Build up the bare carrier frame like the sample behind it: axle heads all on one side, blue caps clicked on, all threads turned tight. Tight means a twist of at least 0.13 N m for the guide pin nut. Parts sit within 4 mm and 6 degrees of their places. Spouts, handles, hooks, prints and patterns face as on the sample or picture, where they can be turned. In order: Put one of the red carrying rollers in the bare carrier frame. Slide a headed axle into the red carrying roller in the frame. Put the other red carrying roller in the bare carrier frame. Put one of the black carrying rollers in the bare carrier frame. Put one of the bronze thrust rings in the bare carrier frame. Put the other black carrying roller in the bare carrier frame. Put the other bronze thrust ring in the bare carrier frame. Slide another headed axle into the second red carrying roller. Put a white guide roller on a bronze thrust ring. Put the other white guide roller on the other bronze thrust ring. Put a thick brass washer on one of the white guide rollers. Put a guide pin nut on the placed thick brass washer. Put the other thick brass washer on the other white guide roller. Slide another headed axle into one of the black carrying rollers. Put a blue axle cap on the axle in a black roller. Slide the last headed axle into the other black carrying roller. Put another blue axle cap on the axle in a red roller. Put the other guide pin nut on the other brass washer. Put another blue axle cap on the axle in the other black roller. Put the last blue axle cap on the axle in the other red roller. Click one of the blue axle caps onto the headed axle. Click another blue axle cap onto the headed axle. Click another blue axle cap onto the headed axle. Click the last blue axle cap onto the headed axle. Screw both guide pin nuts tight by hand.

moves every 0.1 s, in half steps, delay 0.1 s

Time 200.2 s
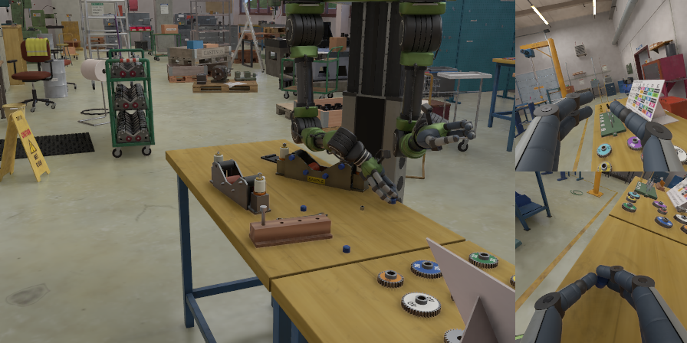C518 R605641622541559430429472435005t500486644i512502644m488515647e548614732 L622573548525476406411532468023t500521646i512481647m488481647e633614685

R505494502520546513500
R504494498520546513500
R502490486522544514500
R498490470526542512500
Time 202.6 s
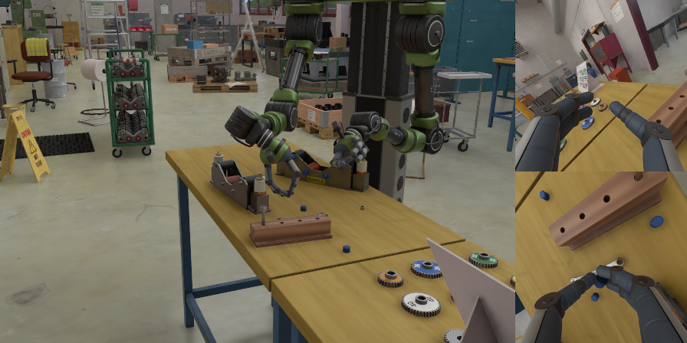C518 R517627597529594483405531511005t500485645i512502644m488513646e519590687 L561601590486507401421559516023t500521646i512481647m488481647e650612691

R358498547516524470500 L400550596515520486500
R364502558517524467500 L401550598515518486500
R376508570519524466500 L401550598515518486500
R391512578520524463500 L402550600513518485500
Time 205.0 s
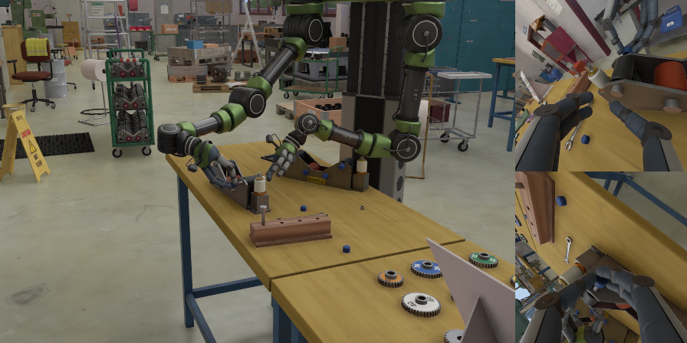C518 R479629620564576491436560548005t500485645i512502644m488513646e492579694 L513626635464534413445568549023t500521646i512481647m488481647e627614678

hold
hold
hold
R505498502 L497496499
R507498505 L492494497
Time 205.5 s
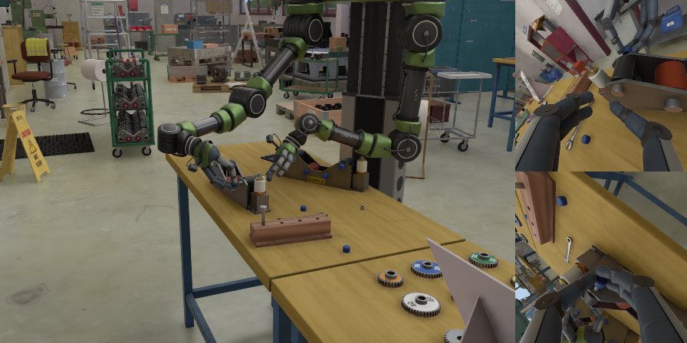C518 R479629620564576491436560548005t500485645i512502644m488513646e492579694 L513626635464534413445568549023t500521646i512481647m488481647e627614678

R508496507499500498500 L488494495
R509496509 L488496495
R511496508 L491498495
R512498507 L494498496
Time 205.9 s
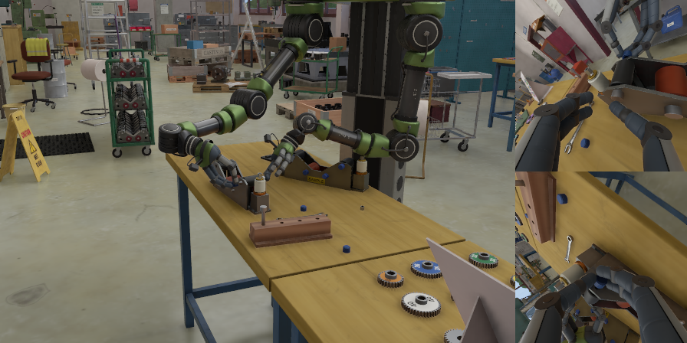C518 R480629621565575491436561548005t500485645i512502644m488513646e493581694 L511626634464534413445568549023t500521646i512481647m488481647e625614678

R514498506
R514498506
R512498507
R512498505
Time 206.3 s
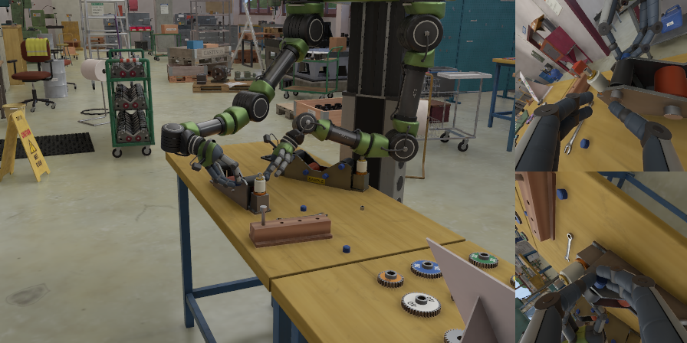C518 R482629622565575491437561548005t500485645i512502644m488513646e495583696 L511626634464534413446568549022t500520646i512481647m488481647e624614678

R512500505 Lt500501500
R512500505
hold
hold
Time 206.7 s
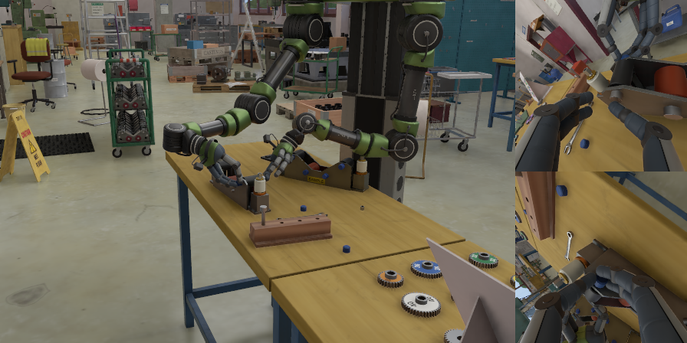C518 R483629623565575490437561548005t500485645i512502644m488513646e496586697 L511626634464535413446568549022t500520645i512481647m488481647e624614678

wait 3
Lt500502501
hold
hold
Rt500503499m500495498
Rt500499500m500499500 Lt500502501
Rt500498500i500502500m500501500 Lt500503501
Rt500497500i500503500m500503500
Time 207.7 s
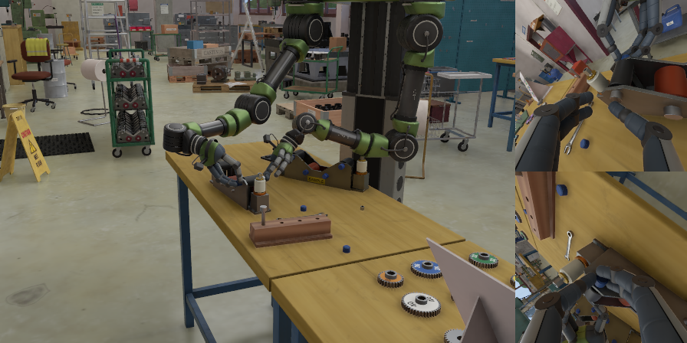C518 R484629623565575490437561548006t500485645i512502644m488514646e497586697 L511626634464535413446568549022t500520645i512481647m488481647e624614678

Rt500496500i500505500m500504500
Rt500491501i500514502m500508500
Rt500487501i500517502m500508500
Rt500486501i500515502m500505500
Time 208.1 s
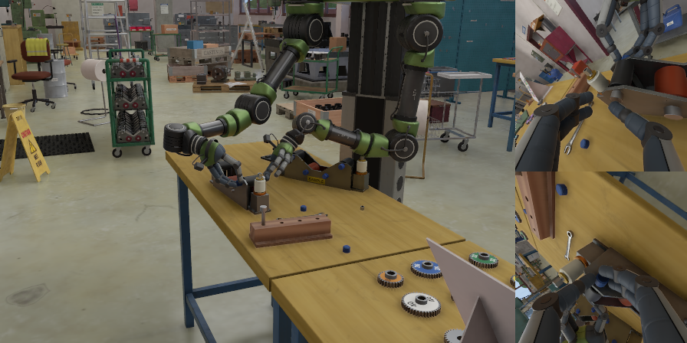C518 R484629623565575490437561548012t500483644i512507644m488518647e497586697 L511626634464534413446568549022t500520645i512481647m488481647e624614678

Rt500486501
Rt500487501i500505501
R504498500t500497501
Rt500505500
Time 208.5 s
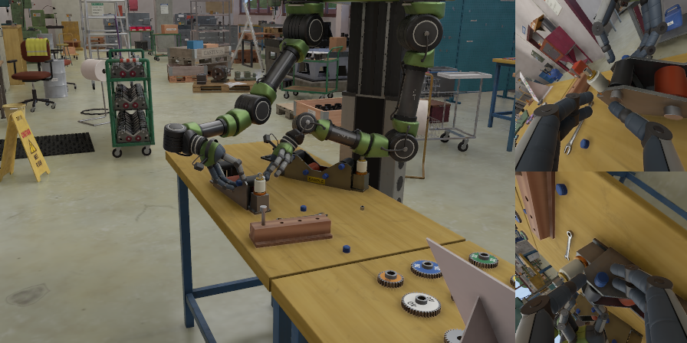C518 R484629623565575491437561548036t500469645i512522646m488523647e497586697 L511626634464534413446568549022t500520645i512481647m488481647e624614678

R496496500t500507500 Lt500503501
R491492500
R481486498t500503500
R474480497
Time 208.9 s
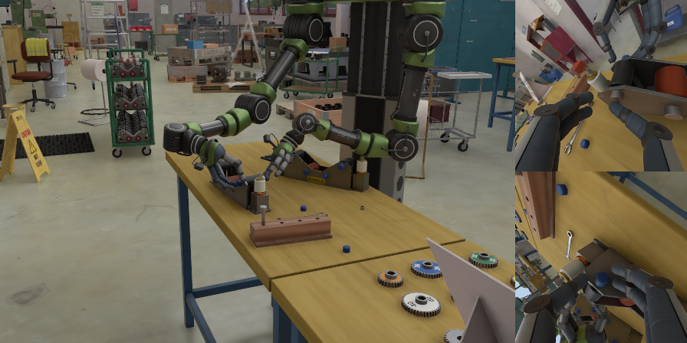C518 R483628623565575491437561548032t500474645i512523646m488523647e496586697 L511626634464534413446568549023t500520645i512481647m488481647e624614678

R470478497
R475480499
R484486499
R493492499
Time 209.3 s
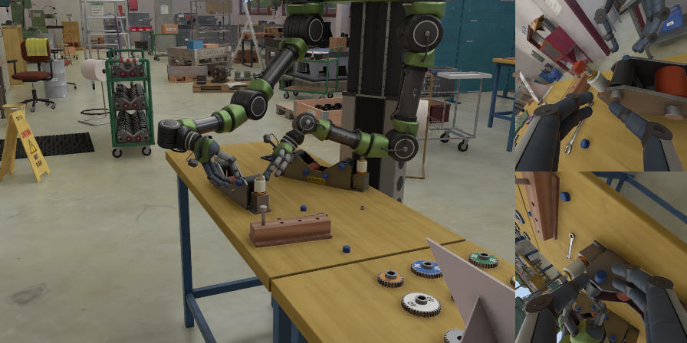C518 R479625622565575491437561548030t500475645i512523647m488523647e493581695 L511626634464534413446568549023t500520645i512481647m488481647e624614678

hold
Lt500502502
hold
hold
Lt500503501
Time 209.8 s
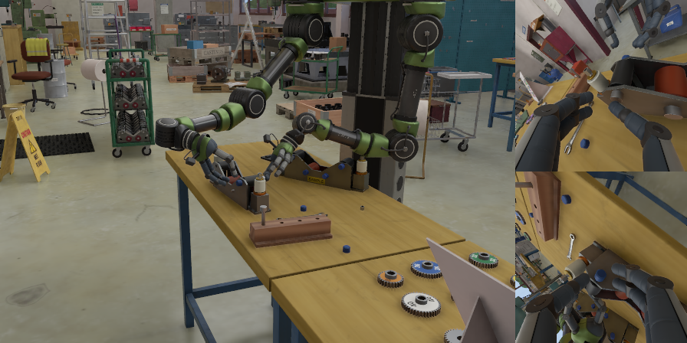C518 R478624622565575491437561548030t500475645i512523647m488523647e492580695 L511626634464534413446568549022t500520646i512481647m488481647e624614678

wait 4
R501500502
hold
Lt500503500
hold
Lt500504500
hold
hold
R501498497498498505500i500501500m500501500 L510494502
R500498491494496510500 L524496504500498500500
R501500484488492521500 L549514487502494495500t500502501
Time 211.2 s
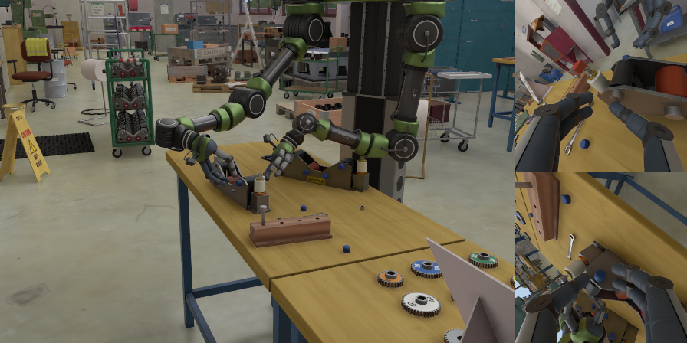C518 R478625622565575491437561548030t500475645i512523647m488523647e492580695 L511626634464534413446568549023t500521645i512481647m488481647e624614678

R503500479481488529500 L577534467501488488500t500498500
R505502473478486537500 L603538452501486488500t500497500
R507500470475484539500 L622530449501486493500
R509500469474482542500 L631506458500488500500
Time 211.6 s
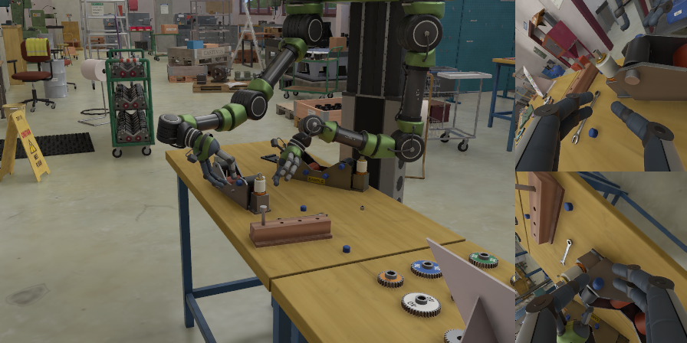C518 R477625619554583487426555539031t500475645i512524647m488524647e494582694 L521630630470536412447570547024t500522646i512481647m488481647e631615678

R510502471474482542500 L636482469498488505500
R509500473474480542500 L632454484496490511500
R510500475475480539500 L624436495495490513500
R510498475475478539500 L608426503495492513500
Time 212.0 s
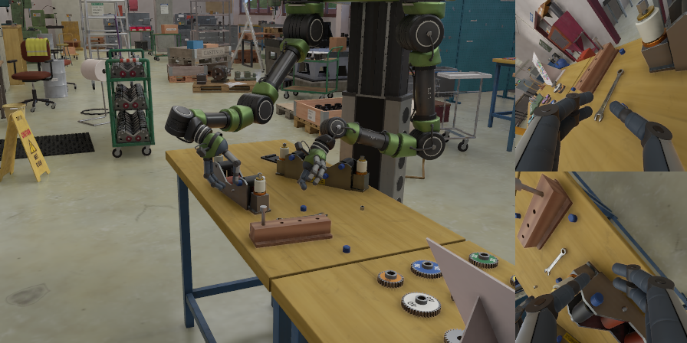C518 R478626613535591479411540523031t500475645i512524647m488524647e499586694 L542629624475536410443569544023t500521646i512481647m488481647e650613681

R510498475475478539500 L590430507496492511500
R509498478477476540500 L568444507497494508500
R508496480477476540500 L546460507
R509496482477476540500 L527476505
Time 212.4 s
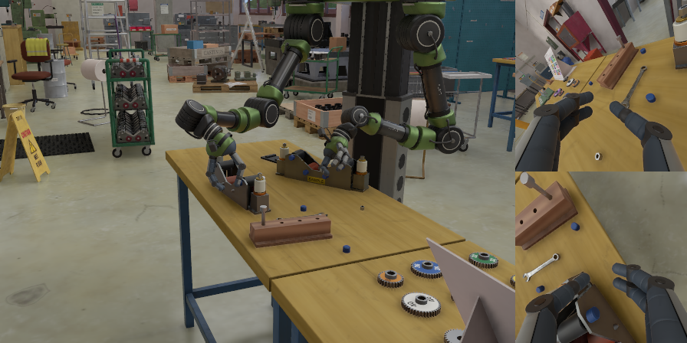C518 R479626609518593469403521507031t500475645i512524647m488524647e504589695 L558617625476533409436566540023t500521646i512481647m488481647e665609684

R507494483476474538500 L513488503498498501500
R507492483479474539500
R506488486479472539500
R507486488481472538500
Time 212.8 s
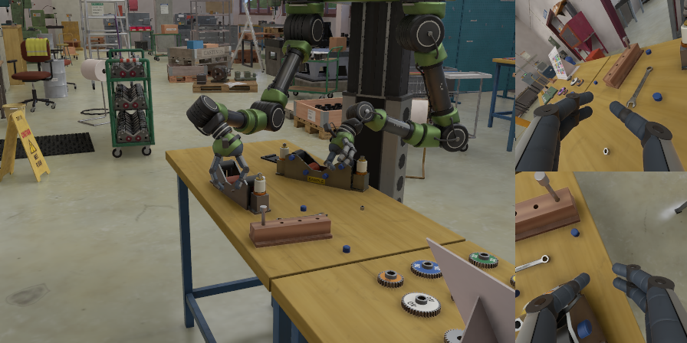C518 R479626606504591460400502494031t500475645i512524647m488524647e509592696 L562614625477532408435565539023t500521646i512481647m488481647e668607685

R507486488481472538500
R507484488481470538500
R506484490483470537500
R505482493483470537500
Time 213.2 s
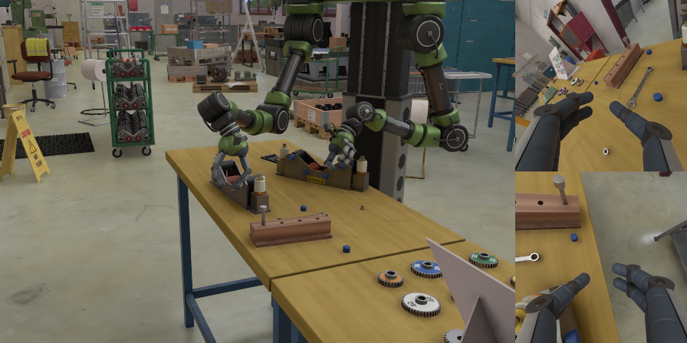C518 R480623602491585448406476477031t500475645i512524647m488524647e514595697 L562614625477532408435566539023t500521646i512481647m488481647e668607685

R505482493485470538500
R507484492485468538500
R507482492485468538500
R510482493485468538500
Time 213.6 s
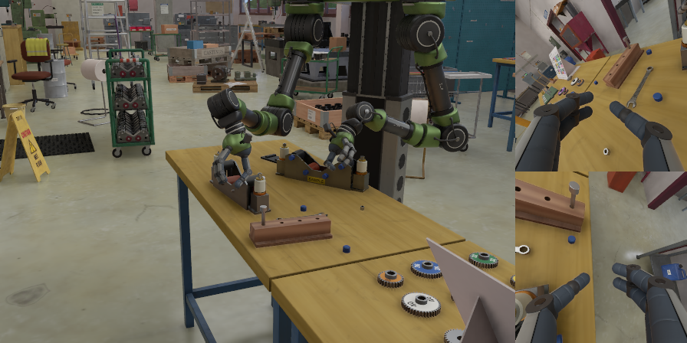C518 R480621601484578440416457466031t500475645i512524647m488524647e517598699 L562614625477532408435566539023t500521646i512481647m488481647e668607685

R511484495487468537500
R513484494488468539500
R514486493490468538500
R517488494490466538500
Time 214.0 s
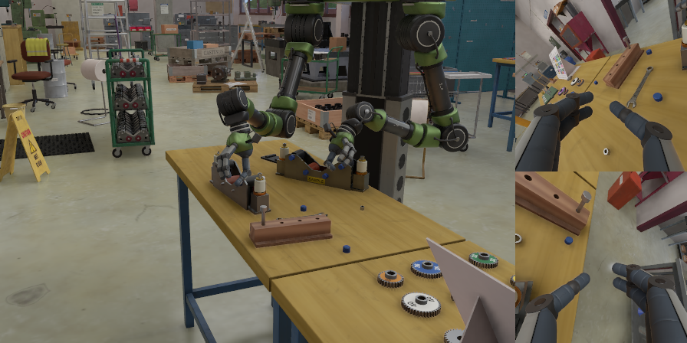C518 R482618599480568429438436456031t500475645i512524647m488524647e521600701 L562614625477532408435566539023t500521646i512481647m488481647e668607685

R517486494490466538500
R519488493492466538500
R519488493492468538500
R513490496495478527500
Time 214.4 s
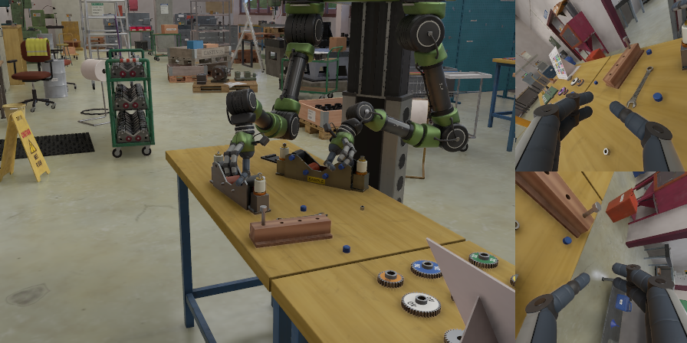C518 R485616597480559422462422450031t500475645i512524647m488524647e524602704 L562614625477532408435566539023t500521646i512481647m488481647e668607685

hold
hold
hold
hold
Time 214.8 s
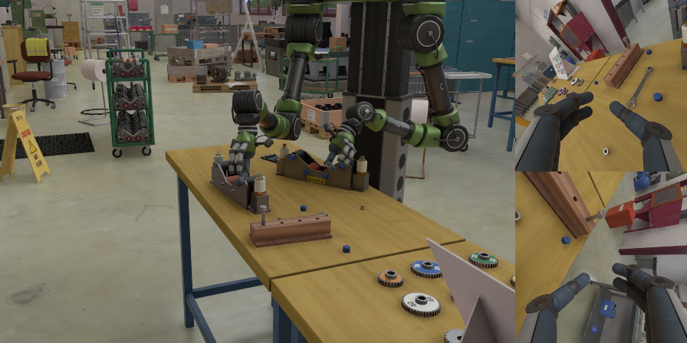C518 R486615597481556419477417449031t500475645i512524647m488524647e526603705 L562614625477532408435566539023t500521646i512481647m488481647e668607685

hold
hold
L500500504
hold
hold
L499498503
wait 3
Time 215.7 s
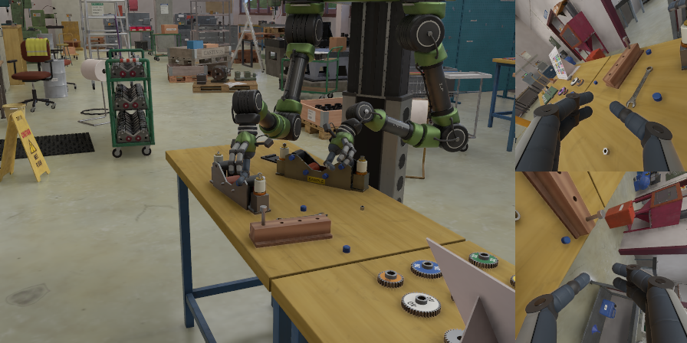C518 R486615597481556419477417449031t500475645i512524647m488524647e526603705 L561614625477532408435566539023t500521646i512481647m488481647e667608685

R506494499497488513500
R513490496496478524500
R520488490495470536500
R522488489496468538500
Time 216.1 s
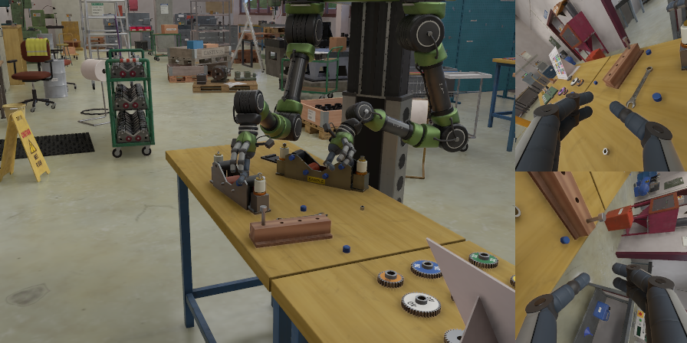C518 R487614596483553417487415448031t500475645i512524647m488524647e526604705 L561614625477532408435566539023t500521646i512481647m488481647e667608685

R521488488497466539500
R520486486497466539500
R518488482500466540500
R517488480500466540500
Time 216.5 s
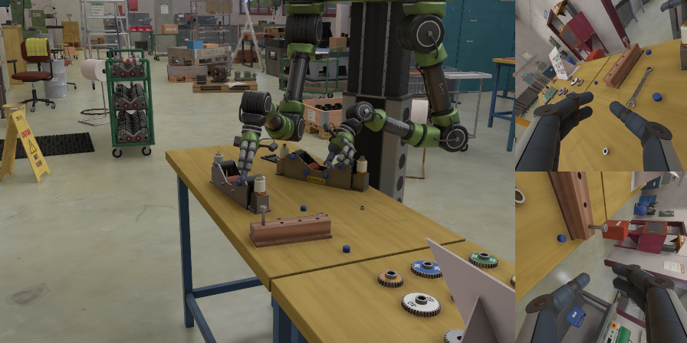C518 R491612593488548413515415450031t500475645i512524647m488524647e529605706 L561614625477532408435566539023t500521646i512481647m488481647e667608685

R518490478500466540500
R517490476500466540500
R516492474500468540500
R515494472500468540500
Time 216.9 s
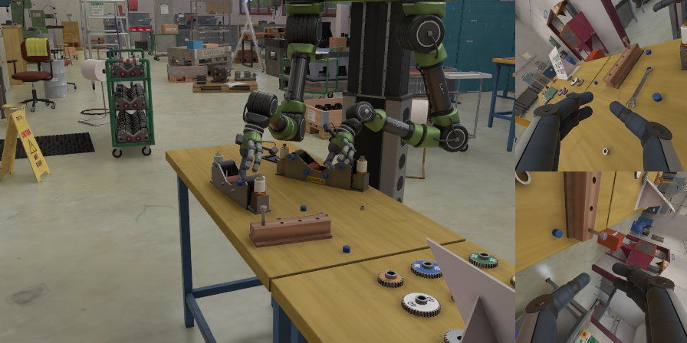C518 R494610589494547412543421456031t500475645i512524647m488524647e530605706 L561614625477532408435566539023t500521646i512481647m488481647e667608685

R514496473502468539500
R513498471502468539500
R513498471502468539500
R513500471500468540500
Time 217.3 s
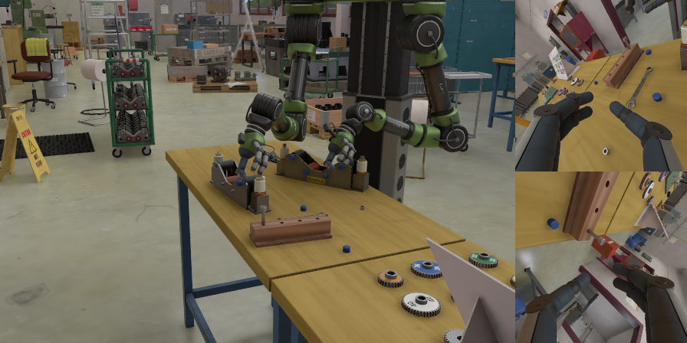C518 R496610584500547412567434465031t500475645i512524647m488524647e531604704 L561614625477532408435566539023t500521646i512481647m488481647e667608685

R513502471502468539500
R513502471502468541500
R513504471502468541500
R514506473502468541500
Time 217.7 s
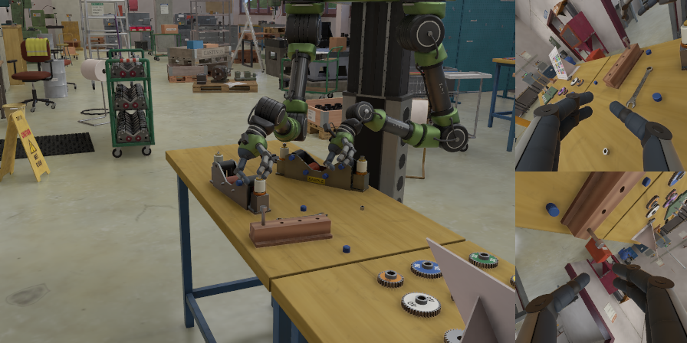C518 R498610579506548413585452479031t500475645i512524647m488524647e532604703 L561614625477532408435566539023t500521646i512481647m488481647e667608685

R512508474502468541500
R511510477502470541500
R510514479502470541500
R512518483502470539500
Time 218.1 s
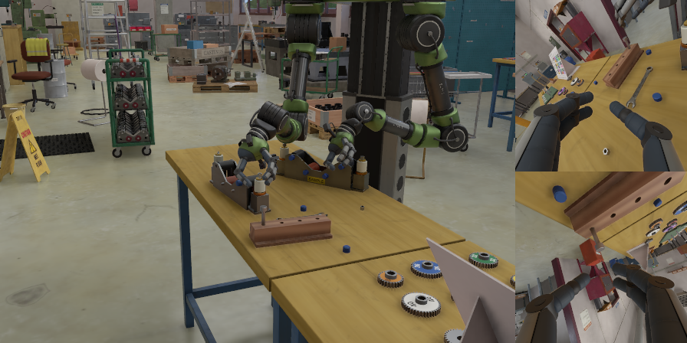C518 R500612575509552415596474495031t500475645i512524647m488524647e533603701 L561614625477532408435566539023t500521646i512481647m488481647e667608685

R511518486502472537500
R510518488501474533500
R507512492502480526500
R505510496500486518500
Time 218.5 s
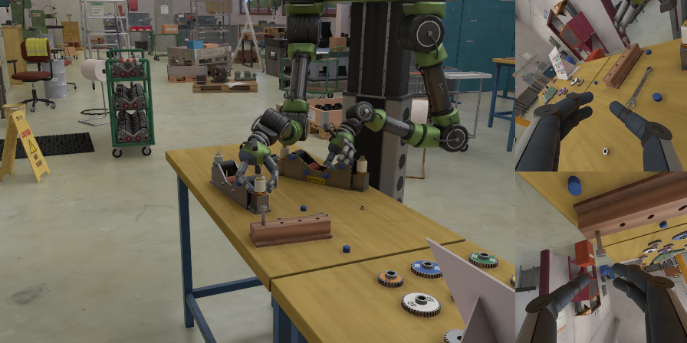C518 R502615572512555417599494510031t500475645i512524647m488524647e533603701 L561614625477532408435566539023t500521646i512481647m488481647e667608685

hold
R503500501500498504500
hold
R501498502
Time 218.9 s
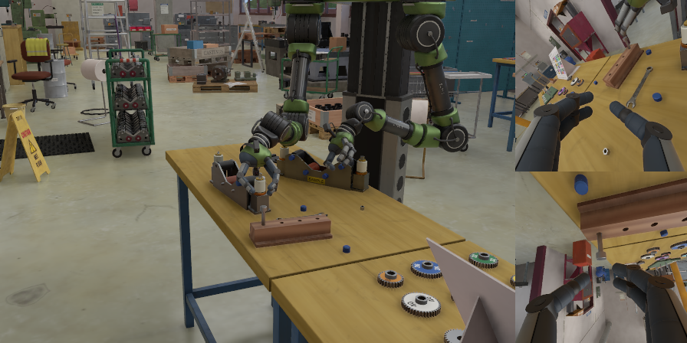C518 R502616571512556418599500515031t500475645i512524647m488524647e533603702 L561614625477532408435566539023t500521646i512481647m488481647e667608685

hold
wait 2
R500512496
R503526487
R505540478
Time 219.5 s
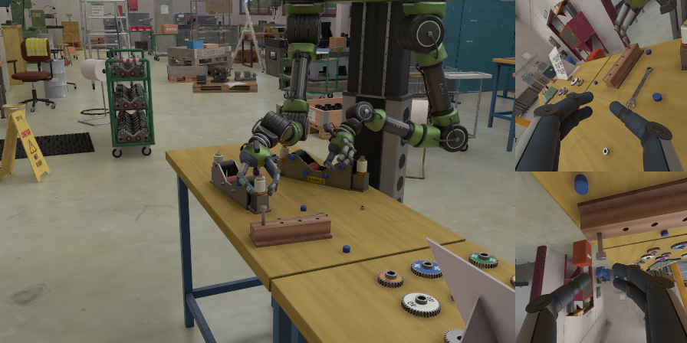C518 R502617571512556418599500514031t500475645i512524647m488524647e534603701 L561614625477532408435566539023t500521646i512481647m488481647e667608685

R504546471
R505542473
R503532479
R504518489
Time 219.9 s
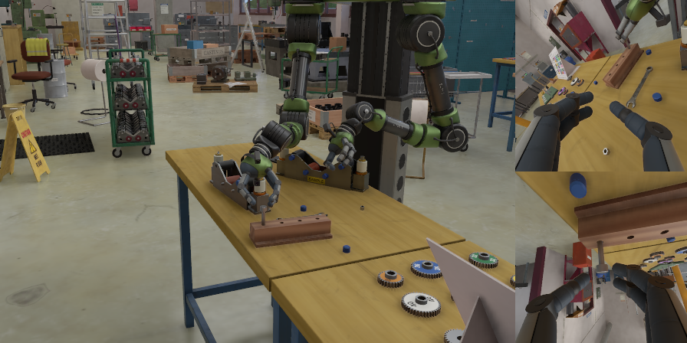C518 R503624567512556418599500514031t500475645i512524647m488524647e533601699 L561614625477532408435566539023t500521646i512481647m488481647e667608685

hold
hold
hold
hold
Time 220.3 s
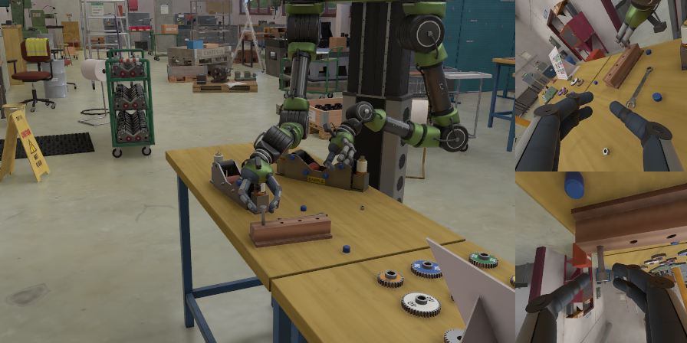C518 R503626565512556418599500514031t500475645i512524647m488524647e533601697 L561614625477532408435566539023t500521646i512481647m488481647e667608684

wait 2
Rt500505500i500495500m500495500
hold
R499498503t500505500i500495500m500495500
Rt500505500i500495500m500495500
Rt500505500i500495500m500495500
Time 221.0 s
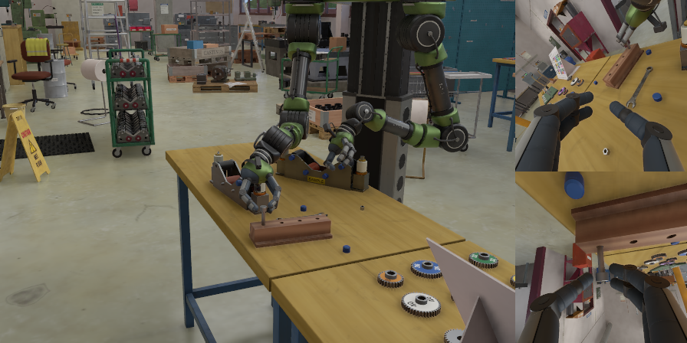C518 R503626565512556418599500514021t500480645i512519647m488519647e533601697 L561614625477532408435566539023t500521646i512481647m488481647e667608685

Rt500505500i500495500m500495500
Rt500505500i500495500m500495500
Rt500500501i500495500m500499500
Rt500501499i500499499m500498499
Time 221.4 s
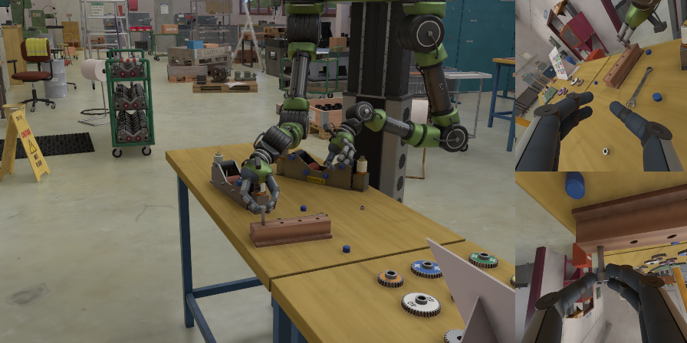C518 R503626565512556418599500514013t500485646i512515647m488515647e533601697 L561614625477532408435565539023t500521646i512481647m488481647e667608685

Rt500507497i500496498m500494498
Rt500514494i500493496m500490496
Rt500514494i500491496m500490496
R501498502m500489496
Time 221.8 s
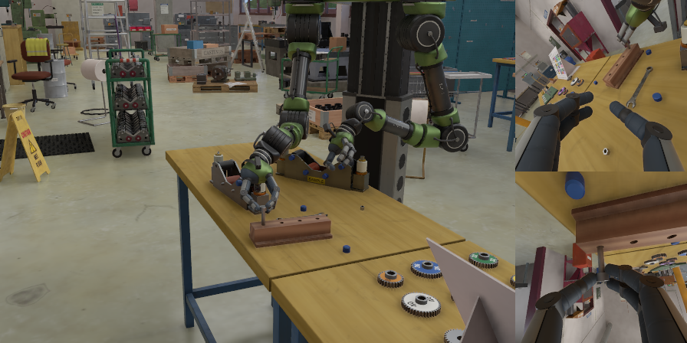C518 R503626565512556418599500514010t500487645i512514646m488514647e533601697 L561614625477532408435566539023t500521646i512481647m488481647e667608685

Ri500490497
hold
hold
Rt500512495i500490496m500488496
Ri500489496
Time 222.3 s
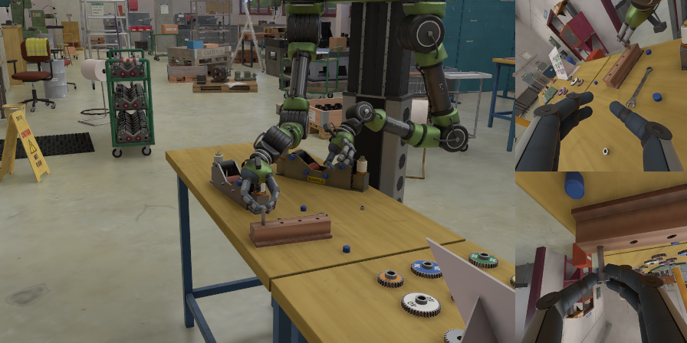C518 R503626565512556418599500514009t500487645i512513646m488514647e533601697 L561614625477532408435566539023t500521646i512481647m488481647e667608684

Rt500513495
Rm500488495
R499490503
R499478503
R499460503
R501442502
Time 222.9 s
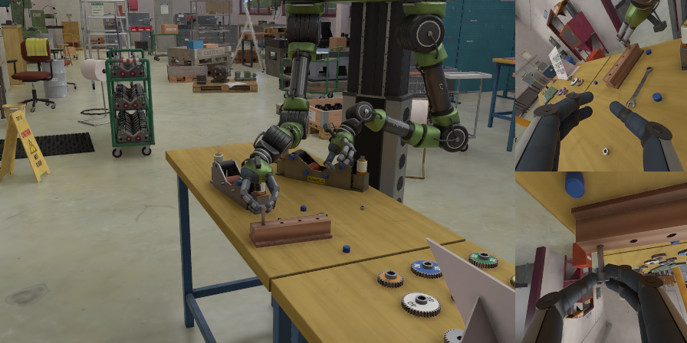C518 R503625565512556418599500514009t500487645i512513646m488514647e533601697 L561614625477532408435566539023t500521646i512481647m488481647e667608685

R499432503
R496428502498500501500
R475434494496504502500
R443444484494508501500
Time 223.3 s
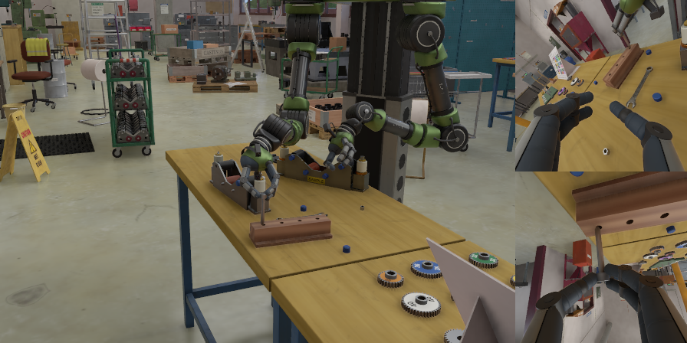C518 R503616565512556418599500514009t500487645i512513646m488513646e533600696 L561614625477532408435565539023t500521646i512481647m488481647e667608685

R409454473492514502500
R387458469490516503500
R382462469490516503500i500487495m500494498
R389464474493514504500
